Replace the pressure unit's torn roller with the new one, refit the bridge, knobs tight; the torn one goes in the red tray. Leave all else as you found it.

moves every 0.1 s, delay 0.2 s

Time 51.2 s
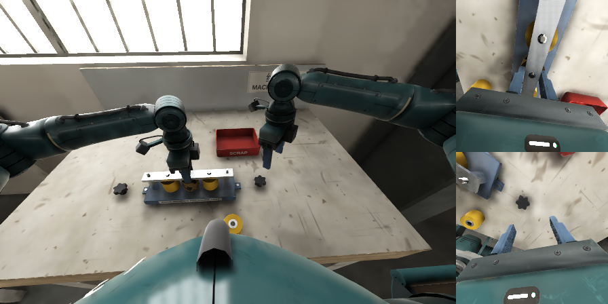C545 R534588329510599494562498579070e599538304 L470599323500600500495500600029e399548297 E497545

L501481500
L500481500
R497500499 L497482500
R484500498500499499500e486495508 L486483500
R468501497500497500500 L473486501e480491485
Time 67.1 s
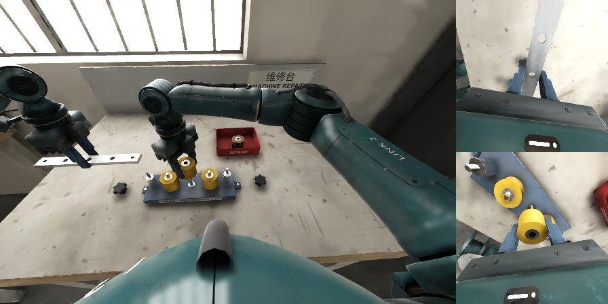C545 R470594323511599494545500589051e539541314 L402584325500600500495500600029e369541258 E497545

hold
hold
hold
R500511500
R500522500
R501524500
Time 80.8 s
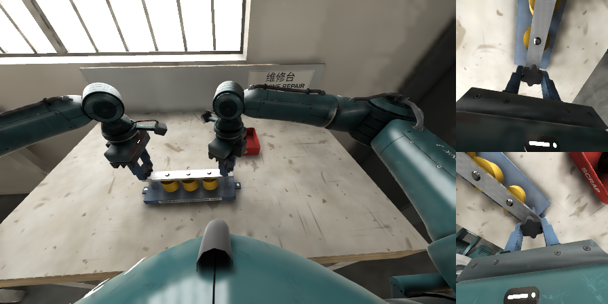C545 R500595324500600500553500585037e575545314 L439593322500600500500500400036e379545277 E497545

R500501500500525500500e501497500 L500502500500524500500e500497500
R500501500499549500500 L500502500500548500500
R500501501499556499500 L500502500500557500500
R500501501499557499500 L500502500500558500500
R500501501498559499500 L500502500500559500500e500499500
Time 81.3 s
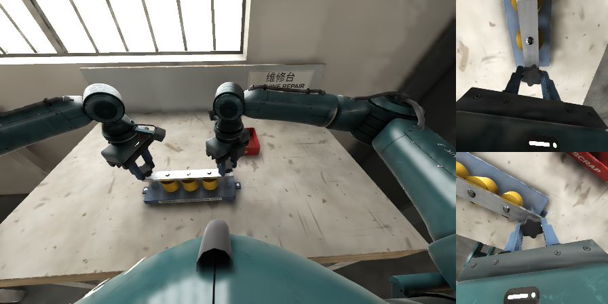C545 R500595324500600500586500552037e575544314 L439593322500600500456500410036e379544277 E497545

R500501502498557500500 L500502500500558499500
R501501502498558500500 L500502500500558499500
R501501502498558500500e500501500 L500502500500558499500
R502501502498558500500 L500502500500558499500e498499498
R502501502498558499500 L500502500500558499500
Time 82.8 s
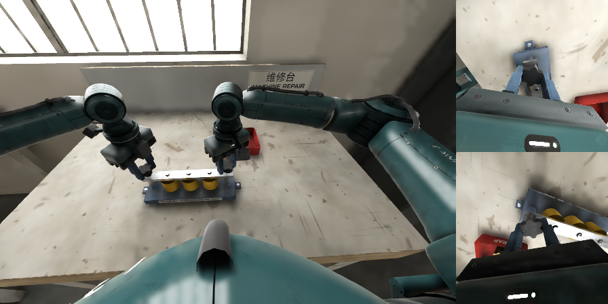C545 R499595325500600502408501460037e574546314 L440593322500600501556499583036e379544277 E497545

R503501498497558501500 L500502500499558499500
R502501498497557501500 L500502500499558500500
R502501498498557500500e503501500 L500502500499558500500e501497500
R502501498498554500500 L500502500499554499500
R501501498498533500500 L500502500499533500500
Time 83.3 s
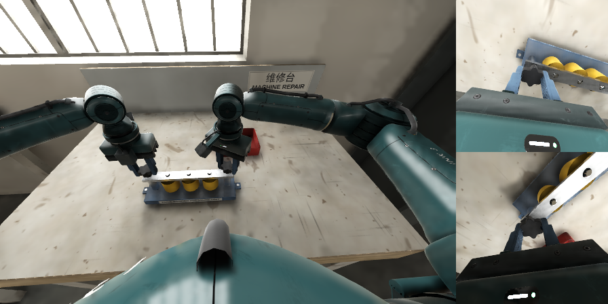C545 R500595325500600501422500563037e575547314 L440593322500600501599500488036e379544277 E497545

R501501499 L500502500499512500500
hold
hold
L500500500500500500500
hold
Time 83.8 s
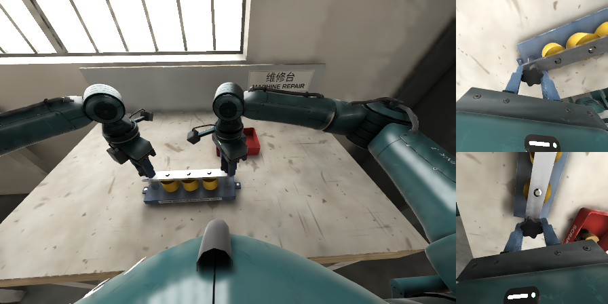C545 R500595324500600501453499588037e575547314 L440593322500600501586500449036e379544277 E497545

hold
hold
R501501499499500500512 L500500500500500500512
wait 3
R500500500499498501500 L500500500500498500500
R500500500500480501500 L500501500499480500500
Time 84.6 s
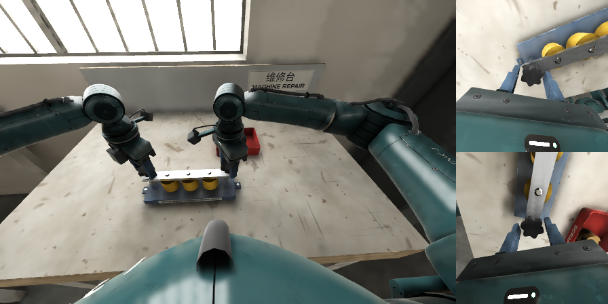C545 R500595324500600500454500589049e575547314 L439593322500600501586500449048e379544277 E497545

R500500500501457500500 L500501500499456500500
R499499500501444500500 L500501500500444500500
R499499500500442500500e499496500 L500501500500442500500e500499501
R500500500501442501500 L500500500500442500500
R500500500501441501500 L500499500500441501500
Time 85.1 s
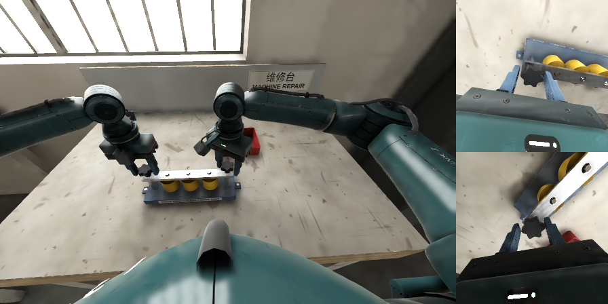C545 R500595324500600500405500531049e575547314 L440594322500600500597499524048e379544277 E497545

R500500500501441500500 L500500500499441501500
R500500500501442500500e499497500 L500500500499442500500e500499501
R500500500501442501500 L500500500500442500500
R500499500501441501500 L500500500500441500500
R499500500501441500500 L500500500500442500500e499498499
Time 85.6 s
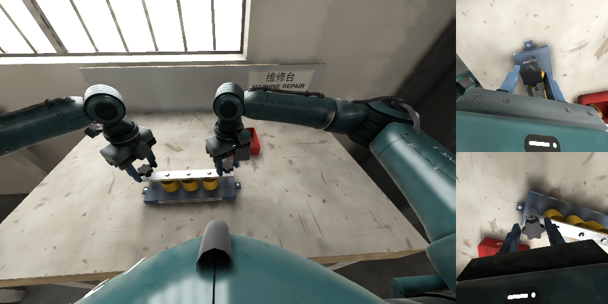C545 R500595324500600500431500428049e575546314 L440593322500600500520500598048e379544277 E497545

R499500500501442500500e500496500 L500500500499442501500
R500500500500442500500 L500500500499442501500
R500500500501441501500 L500500500500441500500
R500501500501441501500 L500500500500441500500
R500499500501441501500 L500500500500440500500
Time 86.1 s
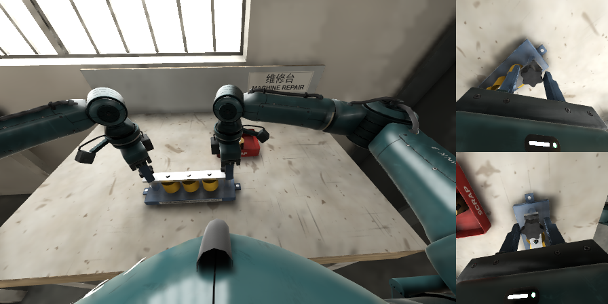C545 R500597324500600500534500406049e575547314 L439595322500600500421500562048e379545277 E497545

R500500500501441500500 L500500500500441500500
R500500500501442500500e498495501 L500500500500442500500
R499500500501442501500 L500500500499442500500e499499500
R499499500501442501500 L500499500499442501500
R500499501501441501500e500497500 L500498501500441501500
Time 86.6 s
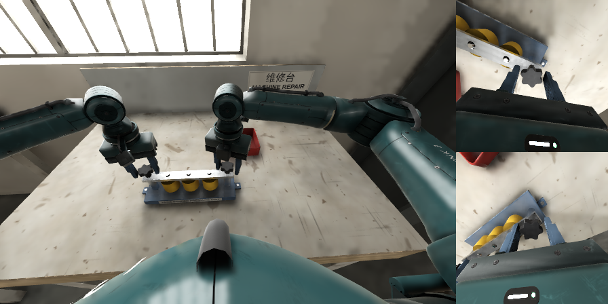C545 R500594324500600500600500490049e575544314 L440593322501600500411501455048e379544277 E497545

R500500500501442501500 L500500500500442500500
R500500500501448500500 L500501500500447500500
R500500500501457500460 L500501500500456500460
R500500500500473501460 L500500500500472500460
R500500500500490500460 L500500500500490500460
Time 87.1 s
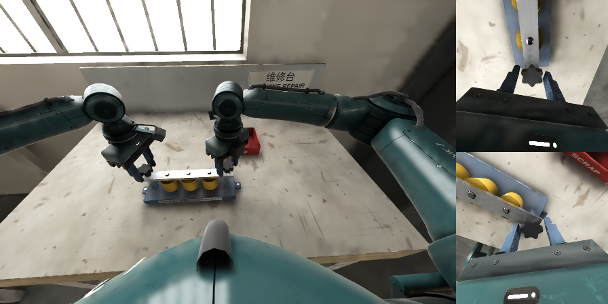C545 R499594324500600500561500579044e574544314 L440593322500600500491500400042e379544277 E497545

R501500501500498500490 L500500500500498500490
R501500501500502500490 L500500500500502500490
R501500501500520499490 L500500500500520500490
R501500501499543499500 L500500500500543500500
R501501501499555499500e501498500 L500500500500554500500e500498500
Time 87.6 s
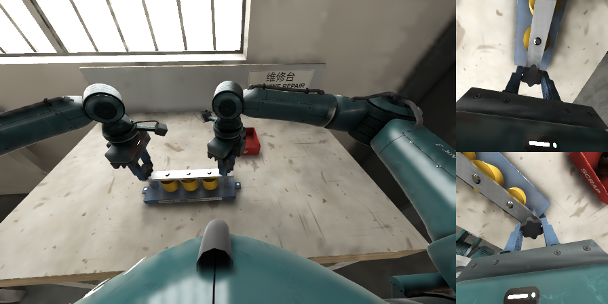C545 R499594324500600500563500577037e574544314 L439593322500600500488500401037e379544277 E497545

R501501501499558499500 L500500500500557500500
R501501501499559499500 L500500500500558500500
R501501501499560499500 L500500500500558499500
R501501501498559499500 L500500500500557499500e499498499
R501500501498559499500e501498500 L500500500500558499500
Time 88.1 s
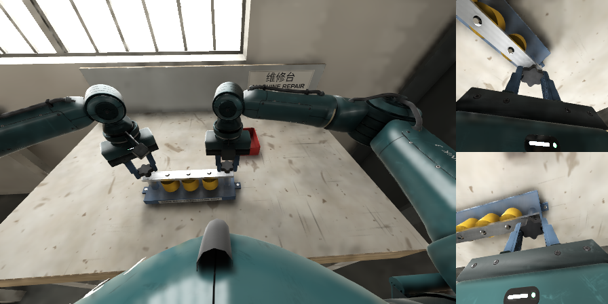C545 R499595324499600501598501483037e575545314 L439593322500600500407500462037e379545277 E497545

R501500501498558499500 L500500500500557499500
R501500501498558499500 L500500499500556499500
R501500501498559499500 L500500499500557499500
R501501501498559499500 L500500500500558499500e498498498
R501501501497558499500 L500500500499557499500
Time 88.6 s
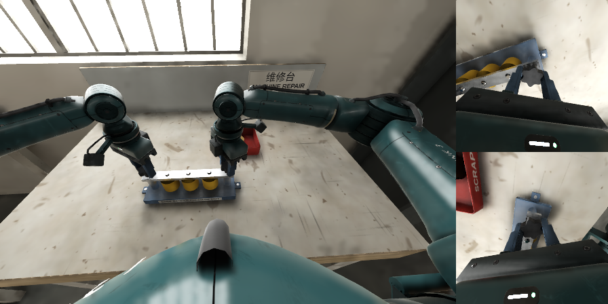C545 R499595324499600501530501405037e575545314 L440593322500600501424499565037e379545277 E497545

R501500501497560499500e500500500 L500500500499558499500
R501500501497559500500 L499500500499557499500
R501500501498559500500 L499500500499557499500
R501500501498558500500 L499500500500557500500
R501500501498559500500e500500500 L499500500500558500500
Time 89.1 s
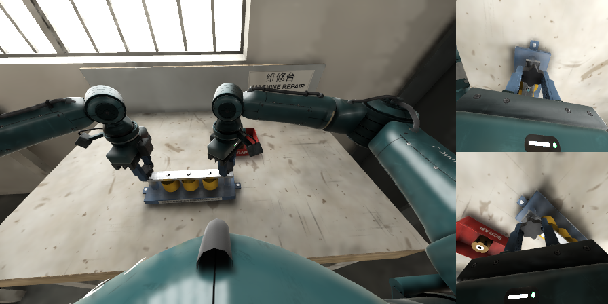C545 R499595324500600501429501429037e574546314 L440594322500600500522500597037e379545277 E497545

R501500501498559500500 L499500500500557500500
R501500501498559500500 L499500500500557500500e500497500
R501500501498558500500 L500500500500557500500
R501500501499559500500 L500500500500557499500
R501500501499558500500 L500500500500557499500
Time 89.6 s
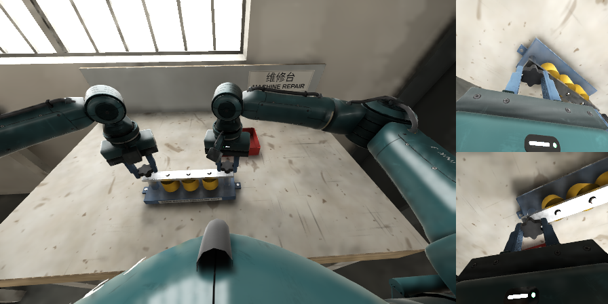C545 R499595324500600500405500530037e574547314 L440594322500600500597500524037e379544277 E497545

R501500501498557500500e500500500 L500500500500556499500
R501500501498539500500 L500500500500537499500
R501500501499516500500 L500500500500515499500
R502500501499504500500
hold
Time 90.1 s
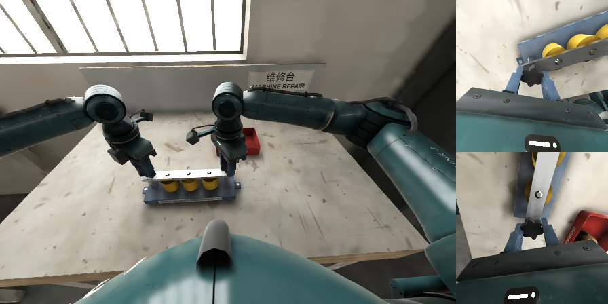C545 R499595324500600500453499588037e574547314 L440593322500600500586500450037e379545277 E497545

R500500500500500500500
hold
hold
hold
R500500500500500500512 L500500500500500499512
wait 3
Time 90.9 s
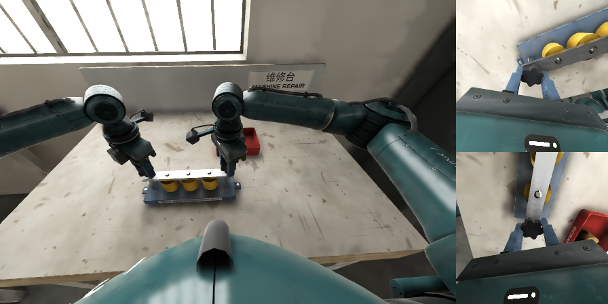C545 R499595324500600501453499588044e574547314 L439593322500600501586500450042e379545277 E497545

hold
R501500500499486500500 L500500500499484500500
R501500501500462500500 L500500500499460501500
R501500501501446501500 L501500500500446501500
R500500500501442501500 L501500500500442500500
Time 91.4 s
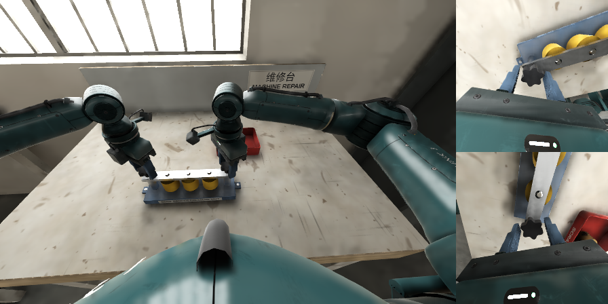C545 R499595324500600500439500579049e574547314 L439593322500600500594499466049e379545277 E497545

R500500500501442500500e501496500 L500499500500442500500e501498501
R500500500501441500500 L499499501500441501500
R500500500501441500500 L500500500500441501500
R500500500501441500500 L500501500500441500500
R500500500500441501500e500497500 L500500500500441500500e500498500
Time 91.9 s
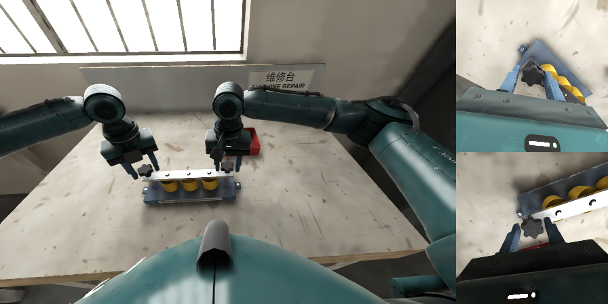C545 R500595324500600500402500481049e574546314 L439593322500600500573500569049e379546277 E497545

R500500500500442501500 L500500500500442500500
R500500500501441501500 L500500500500441500500
R500500500501441501500 L500500500499441500500
R500500500501442500500e499496500 L500500500499442500500e499498500
R500500500501441500500 L500500500500441500500
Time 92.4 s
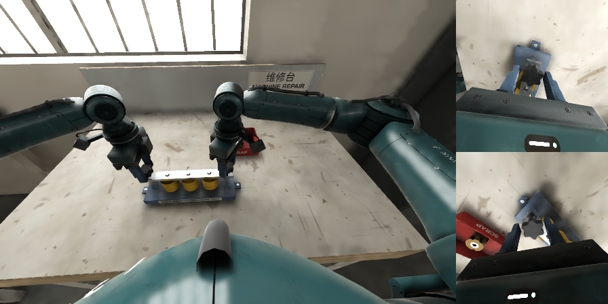C545 R499595324499600499474499403049e575546314 L439593322500600500470500595049e379546277 E497545

R500500500501441501500 L500500500500441501500
R500500500501440501500 L500500500499440501500
R500500500501441501500e501496500 L500500500499441500500
R500500500501442501500 L500500500500442500500
R500500500501441501500 L500500500500441500500e499497499
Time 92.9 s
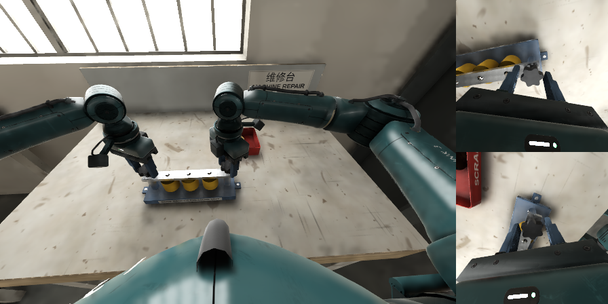C545 R499595324500600499576500435049e575545314 L439593322500600500401500514049e379546277 E497545

R500500500501442501500 L500500500500442500500
R500500500501441501500 L500500500500441501500
R500500500501441500500 L500500500500441501500
R500500500501446500500e501498500 L500500500500445500500
R500500500501452501460 L500500500500451500460
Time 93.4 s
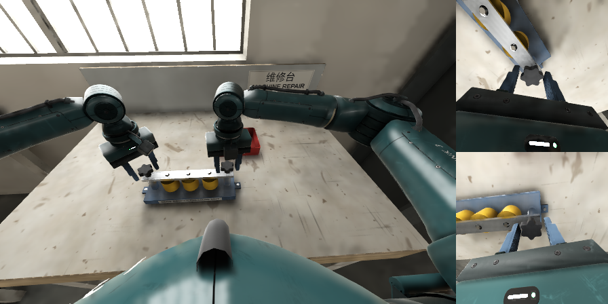C545 R500595324500600499592501540049e574545314 L440593322500600500444500417049e379546277 E497545

R500500500501468501460 L500500500500467500460
R500500500500486500460 L500500500500486500460
R501500501500497500462 L500500500500497500490
L500500500500500500490
R501500501500516500500 L500500500500515500490
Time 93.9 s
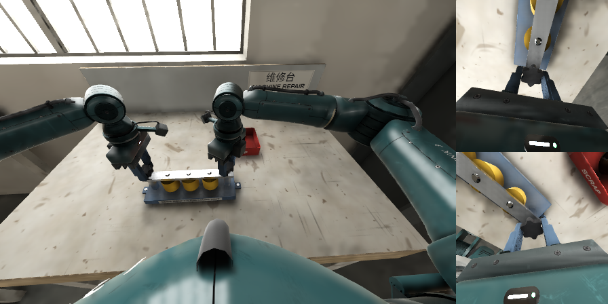C545 R499595324500600499553501585037e575545314 L440593322500600500502500400037e379546277 E497545

R501500501499539499500 L500500500500539500500e501497501
R501500501499554499500 L500500500500553500500
R501500501499558499500e501498500 L500500500500557499500
R501500501499559499500 L500500500500558499500
R501500501499558499500 L500500500500557499500e499498499
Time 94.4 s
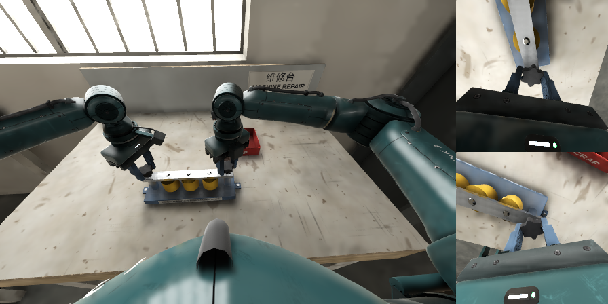C545 R499595324499600500591501541037e575545314 L439594322500600500445500416037e379546277 E497545

R501500501499559499500 L500500500500557499500
R501500501498559499500 L500500500500557499500
R501500501498559499500 L500500500500558499500
R501500501498559498500e500498500 L500500500500558499500e500498500
R501500501498558498500 L500500500500557499500
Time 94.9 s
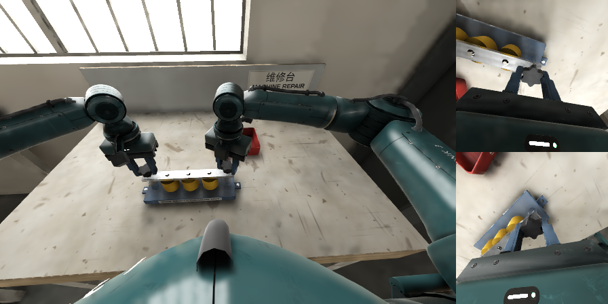C545 R499595324499600500578501438037e575546314 L439593322499600500401499511037e379546277 E497545

R501500501498558499500 L500500500500557499500
R501500501498559499500 L500500500499557499500
R501500501497560499500 L500500500499558499500e500498500
R501500501497559500500 L500500500499558499500
R501500501498559500500 L500500500500558500500
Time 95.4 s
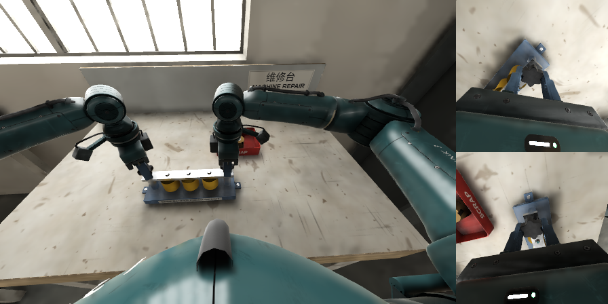C545 R499595324500600501482501402037e574546314 L440593322500600501463499593037e379546277 E497545

R501500501498559500500e501499500 L499500500500557500500
R501500501498559501500 L499500500500557500500e500498500
R501500501498559501500 L500500500500557500500
R501500501498559501500 L500500500500558500500
R501500501499559500500 L500500500500558500500
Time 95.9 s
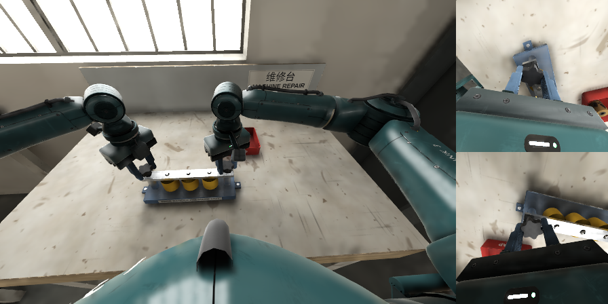C545 R499595324500600501404501471037e574545314 L440593322500600500566500575037e379545277 E497545

R501500501499559500500 L500500500501557499500e500499499
R501500501499559500500 L500500500501557499500
R501500501498558500500 L500500500500557499500
R502500501498543500500 L500500500500542499500
R502500501499520500500 L500500500500519499500
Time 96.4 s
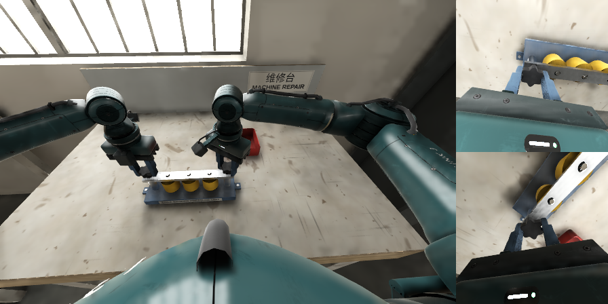C545 R499596324500600501430499572037e574548314 L440595322500600500597500475037e379547277 E497545

R502500501499506500500
hold
R500500500500500500500
hold
hold
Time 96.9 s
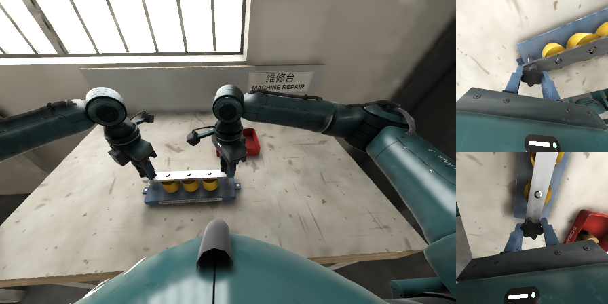C545 R499596324499600501452499588037e574548314 L439594322500600501586500450037e379547277 E497545

hold
hold
R500500500500500500512 L500500500499500500512
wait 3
R501500500499490500500 L500500500500489500500
R501500501499467500500 L500500500500465500500
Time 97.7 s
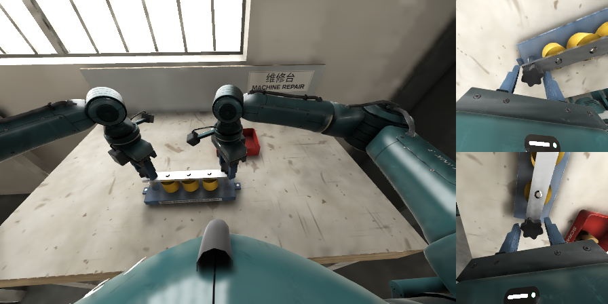C545 R499596324499600501452499588049e574548314 L439594322500600500586500450049e379547277 E497545

R501500501500449500500 L500500500500447500500
R500500500501443501500 L500500500500443500500
R500500500501440501500e501495500 L500500500500441501500e499499500
R500500500501441501500 L500500500499441501500
R500500500501442500500 L501500500500442500500
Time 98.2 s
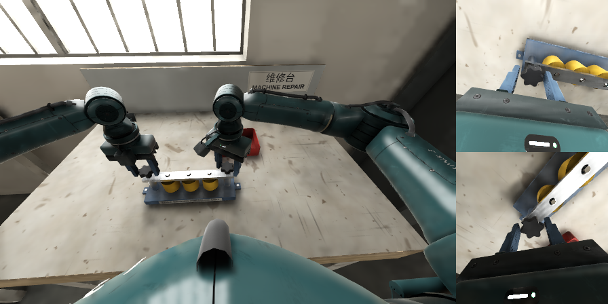C545 R499596324499600499404500529049e575548314 L439594322500600500596500527049e379547277 E497545

R500500500501441500500 L500500500500441500500
R500500500501441501500e501497500 L500500500500441500500e499499499
R500500500501441501500 L500500500499441500500
R500500500501442501500 L500500500499442500500
R500500500501442501500 L500500500500442501500
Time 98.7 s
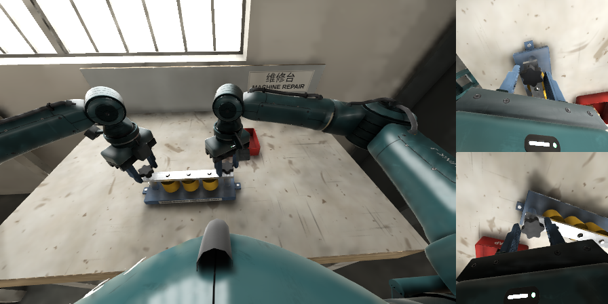C545 R500596324500600500433499426049e575547314 L440594322500600500518499598049e379547277 E497545

R500500500501441500500e501497500 L500500500500441501500
R500500500501441500500 L500500500500441500500
R500500500501441501500 L500500500500441500500
R500500500501441501500e502498500 L500500500499441500500e501498501
R500500500501442501500 L500500500499442500500
